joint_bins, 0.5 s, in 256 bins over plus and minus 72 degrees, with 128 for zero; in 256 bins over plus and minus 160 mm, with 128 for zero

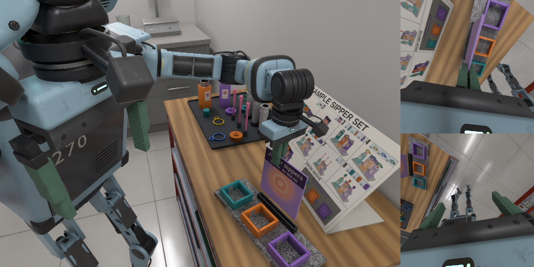R joints 131 37 -73 101 -63 115 -107, 395 -174 458, 0 0 -100, 0 -100 0, 110. L joints 94 39 -69 92 81 -103 18, 526 230 212, 1 -1 -100, -52 -85 1, 3. Torso joints 478. Base. Camera 598 -313 658, -40 71 -57, 88 47 -2

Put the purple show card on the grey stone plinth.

128 128 128 128 128 128 128 255 128 127 128 127 128 128 128 0 128 128 128 128
